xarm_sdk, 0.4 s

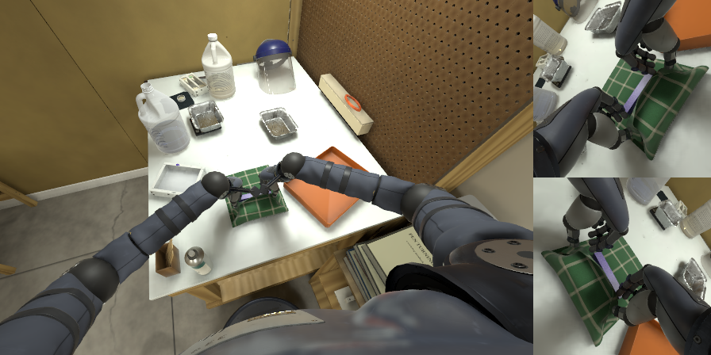R 511 -139 925, -14 -8 -99, 87 47 -16, 18, tips 14 29 125, 21 61 125, 4 63 125, -12 60 122, -28 63 110. L 505 -12 925, -15 6 -99, -90 40 16, 18, tips 15 -29 125, 20 -62 125, 4 -63 125, -13 -61 121, -28 -64 110. Base. Head -15 55. Camera 120 -19 1601, 55 -15 -82, -26 -97 0
right.set_servo_cartesian([510.7, -139.0, 925.3, -170.7, 0.1, 118.4])
right.set_gripper_position(156)
right.move_thumb(14.3, 29.5, 124.8)
right.move_index(20.5, 61.0, 125.1)
right.move_middle(4.3, 63.2, 125.5)
right.move_ring(-12.3, 60.5, 121.6)
right.move_little(-28.1, 63.2, 109.6)
left.set_servo_cartesian([505.2, -11.7, 925.3, 170.8, -0.1, -113.9])
left.set_gripper_position(162)
left.move_thumb(14.9, -29.1, 124.6)
left.move_index(20.2, -62.0, 125.3)
left.move_middle(3.8, -62.8, 125.4)
left.move_ring(-12.6, -60.8, 121.4)
left.move_little(-28.1, -63.6, 109.6)
base.move(0.0, 0.0, 0.0)
head.move(-15.0, 55.0)

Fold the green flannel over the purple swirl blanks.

right.set_servo_cartesian([515.8, -137.4, 925.2, -172.9, 0.2, 118.0])
right.set_gripper_position(236)
right.move_thumb(14.9, 25.0, 124.7)
right.move_index(20.6, 67.5, 125.7)
right.move_middle(4.3, 68.1, 125.6)
right.move_ring(-12.3, 68.8, 121.7)
right.move_little(-27.2, 70.7, 109.3)
left.set_servo_cartesian([510.6, -13.2, 924.0, 172.8, 0.3, -113.8])
left.set_gripper_position(239)
left.move_thumb(15.0, -24.9, 124.7)
left.move_index(21.2, -67.6, 125.4)
left.move_middle(3.8, -68.5, 125.4)
left.move_ring(-12.6, -68.1, 121.4)
left.move_little(-27.8, -70.2, 109.6)
base.move(-0.2, 0.0, 0.0)
